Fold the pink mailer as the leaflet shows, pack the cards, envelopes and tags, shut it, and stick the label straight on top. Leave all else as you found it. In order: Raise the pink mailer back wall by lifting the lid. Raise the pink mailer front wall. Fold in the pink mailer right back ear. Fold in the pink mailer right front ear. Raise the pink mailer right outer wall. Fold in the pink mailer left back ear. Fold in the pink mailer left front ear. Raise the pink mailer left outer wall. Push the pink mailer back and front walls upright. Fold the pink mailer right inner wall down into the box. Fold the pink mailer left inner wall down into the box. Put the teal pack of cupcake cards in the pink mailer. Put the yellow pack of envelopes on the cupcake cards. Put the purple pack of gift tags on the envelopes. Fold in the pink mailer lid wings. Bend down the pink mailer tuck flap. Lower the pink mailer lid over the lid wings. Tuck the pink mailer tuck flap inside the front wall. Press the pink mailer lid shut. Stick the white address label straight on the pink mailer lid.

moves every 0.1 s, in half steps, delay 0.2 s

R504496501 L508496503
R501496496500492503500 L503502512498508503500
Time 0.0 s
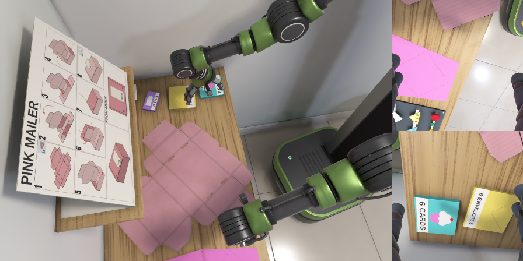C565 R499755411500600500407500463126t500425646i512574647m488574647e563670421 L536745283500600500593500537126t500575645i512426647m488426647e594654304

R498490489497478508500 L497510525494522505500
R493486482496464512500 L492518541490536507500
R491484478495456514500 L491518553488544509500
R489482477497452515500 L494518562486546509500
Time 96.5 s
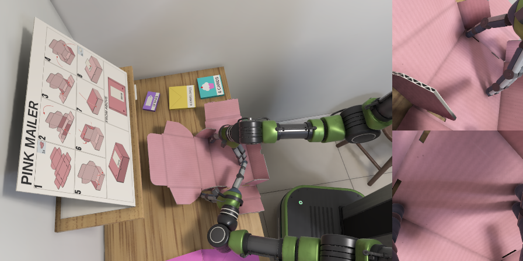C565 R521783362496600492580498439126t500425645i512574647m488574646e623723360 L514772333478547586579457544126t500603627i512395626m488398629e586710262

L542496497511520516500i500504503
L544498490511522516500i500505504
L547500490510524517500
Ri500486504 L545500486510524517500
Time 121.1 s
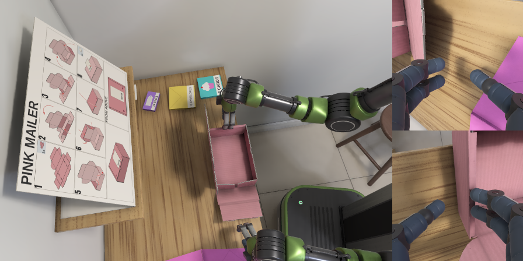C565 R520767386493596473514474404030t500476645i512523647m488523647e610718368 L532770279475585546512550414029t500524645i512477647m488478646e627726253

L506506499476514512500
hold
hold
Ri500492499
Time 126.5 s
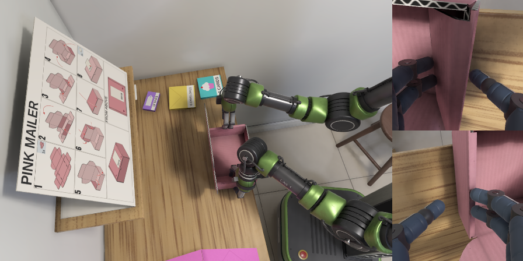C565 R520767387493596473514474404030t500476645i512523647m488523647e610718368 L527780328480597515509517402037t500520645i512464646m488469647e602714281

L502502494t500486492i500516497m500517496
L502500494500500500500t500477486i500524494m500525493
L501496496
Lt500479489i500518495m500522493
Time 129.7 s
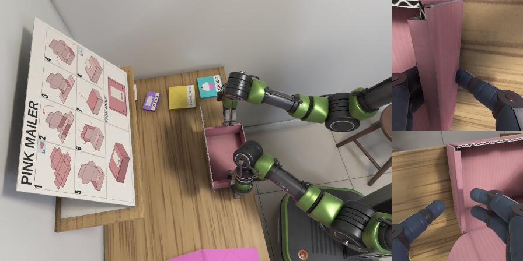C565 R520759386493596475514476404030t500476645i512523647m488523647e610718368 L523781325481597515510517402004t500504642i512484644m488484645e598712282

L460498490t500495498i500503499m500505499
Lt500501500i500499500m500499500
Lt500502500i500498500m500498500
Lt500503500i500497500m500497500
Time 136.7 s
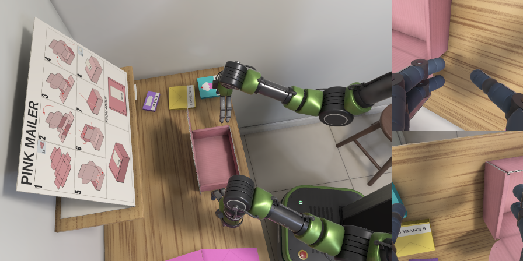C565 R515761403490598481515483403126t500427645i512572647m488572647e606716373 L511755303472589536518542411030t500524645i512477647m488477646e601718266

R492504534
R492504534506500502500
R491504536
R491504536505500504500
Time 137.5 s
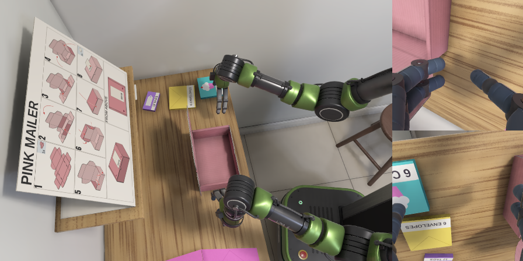C565 R512763414488598486516488402126t500427645i512572646m488572647e603714376 L511755303472589536518542411030t500524645i512477647m488477646e601718266

R492504534506500502500
R492504534
R492504534505500504500
R492504534505500504500
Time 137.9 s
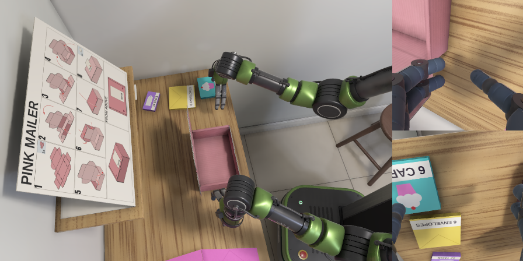C565 R511764420487599489516491402126t500427645i512572646m488572647e602713378 L511755303472589536518542411030t500524645i512477647m488477646e601718266

R491504533505500504500
R491504533505500504500
R491504533506500502500
R492504534
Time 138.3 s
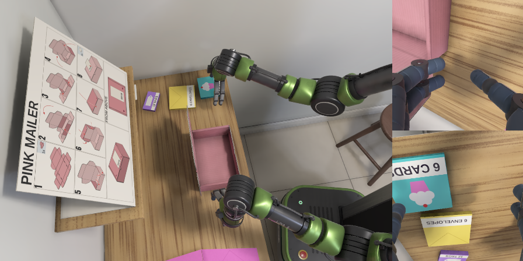C565 R509765425486599491516493402126t500427645i512572646m488572647e600711380 L511755303472589536518542411030t500524645i512477647m488477646e601718266

R492504534506500502500
R492502534
R492502534505500504500
R492504534505500504500
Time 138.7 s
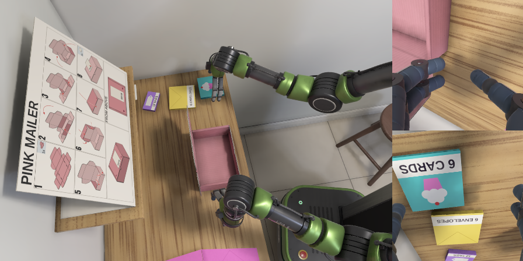C565 R507766431485599493516496401126t500427645i512572646m488572647e598710383 L511755303472589536518542411030t500524645i512477647m488477646e601718266

R492504534505500504500
R492504531
R493500522503500502500
R498500513
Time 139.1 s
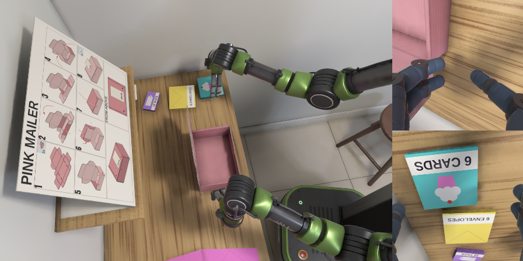C565 R506767436483599496516498401126t500427645i512572646m488572647e596708385 L511755303472589536518542411030t500524645i512477647m488477646e601718266

hold
hold
hold
hold
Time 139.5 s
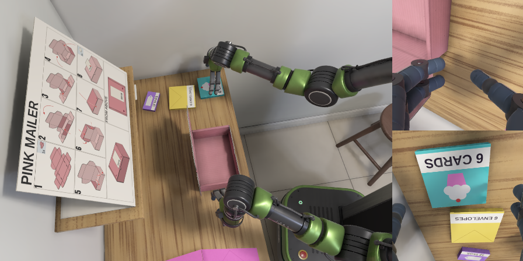C565 R505767439483598497516499401126t500427645i512572646m488572647e596707386 L511755303472589536518542411030t500524645i512477647m488477646e601718266

R501520498
R503540500
R503556500
R503558500
R501552498
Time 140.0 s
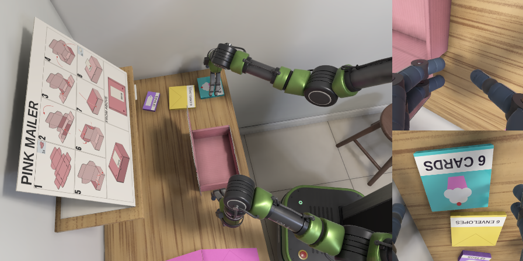C565 R505772439483598497516499401126t500427645i512572646m488572647e595707386 L511755303472589536518542411030t500524645i512477647m488477646e601718266

R502542497
R502536497
R502530497
R502522497
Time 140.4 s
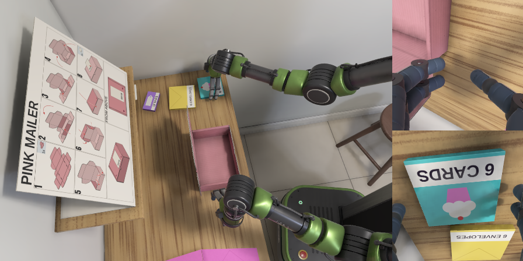C565 R505780439483598497516499401126t500427645i512572646m488572647e594706387 L511755303472589536518542411030t500524645i512477647m488477646e601718266

hold
hold
R503498500t500505500i500496500m500496500
Ri500495500m500495500
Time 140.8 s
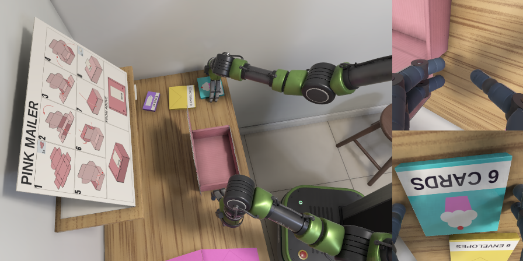C565 R505783439483598497516499401126t500427645i512572646m488572647e593705387 L511755303472589536518542411030t500524645i512477647m488477646e601718266

Rt500505500i500495500m500495500
Rt500505500i500495500m500495500
Rt500505500i500495500m500495500
Rt500505500i500495500m500495500
Rt500505500i500495500m500496500
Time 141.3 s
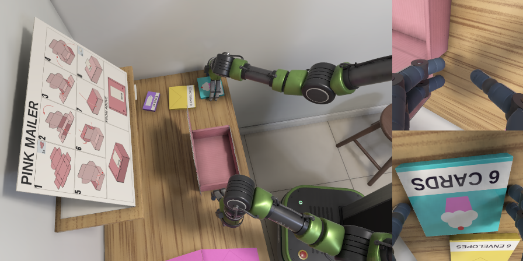C565 R505783439483598497516499401113t500435646i512565647m488564647e593705387 L511755303472589536518542411030t500524645i512477647m488477646e601718266

Rt500505500i500495500m500496500
Rt500505500i500495500m500496500
Rt500505500i500494500m500496500
Rt500499500i500494500m500501500
Rt500502500i500498500m500499500
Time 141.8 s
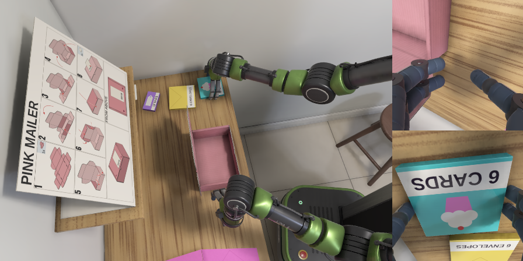C565 R505783439483598496516499401103t500440645i512559646m488560647e593705387 L511755303472589536518542411030t500524645i512477647m488477646e601718266

Rt500506501i500496501m500496501
Rt500511501i500494502m500493501
Rt500511501i500492502m500492501
Ri500491502m500492501
Rm500491501
R501492498
R501484498i500491501
R501470498
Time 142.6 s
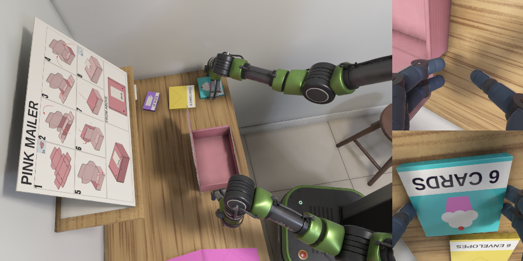C565 R505783439483598496516499401100t500443645i512559647m488559647e593705387 L511755303472589536518542411030t500524645i512477647m488477646e601718266

R501458498
R502446497
R502438497
R502432497
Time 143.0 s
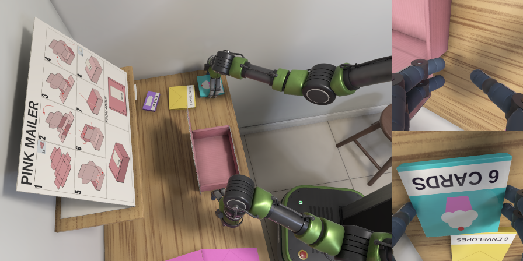C565 R505778439483598497516500401100t500442645i512559647m488559647e594706387 L511755303472589536518542411030t500524645i512477647m488477646e601718266

R502432497
R502448497
hold
hold
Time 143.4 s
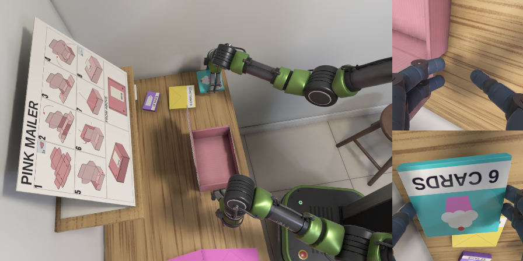C565 R505768439482598497516500401100t500442645i512559647m488559647e596707386 L511755303472589536518542411030t500524645i512477647m488477646e601718266

R503494500
hold
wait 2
R506492462501500498500
R510488423501498496500
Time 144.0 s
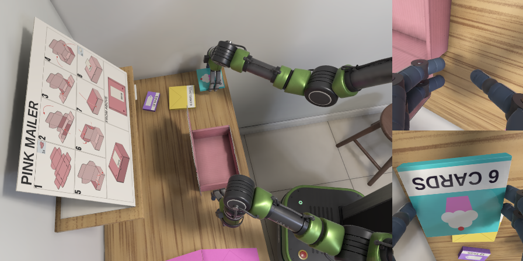C565 R505767439483598497516499401100t500442645i512559647m488559647e596707386 L511755303472589536518542411030t500524645i512477647m488477646e601718266

R515484389502498494500
R520482375
R524480373500498497500
R527480376497498500500
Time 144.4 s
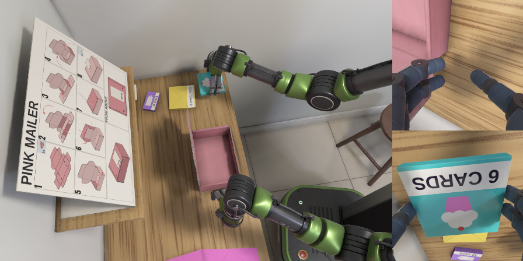C565 R506765429485599497517500401100t500442645i512559647m488559647e599711379 L511755303472589536518542411030t500524645i512477647m488477646e601718266

R526478377495496504500
R524478376492494507500
R520480375491496508500
R514482374493496510500
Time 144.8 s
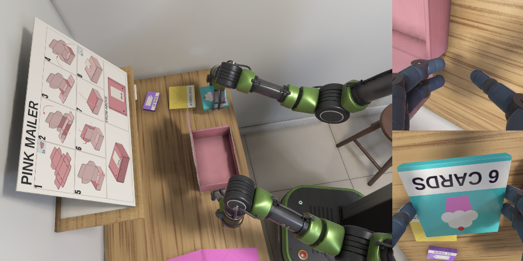C565 R510763410484599496518499402100t500442645i512559647m488559647e606716371 L511755303472589536518542411030t500524645i512477647m488477646e601718266

R510488373495500506500
R504490371499502504500
R501494371503504500500
R498496372506506499500
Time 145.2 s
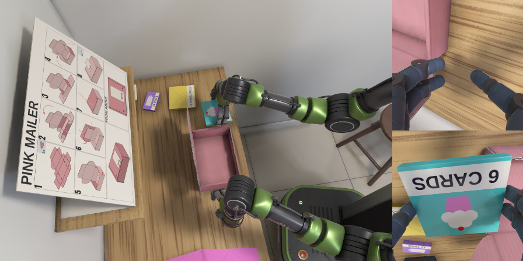C565 R511760391480598493519497402100t500442645i512559647m488559647e611719365 L511755303472589536518542411030t500524645i512477647m488477646e601718266

R498496372505508496500
R495496372505508496500
R492494372504504495500
R490496378501500496500
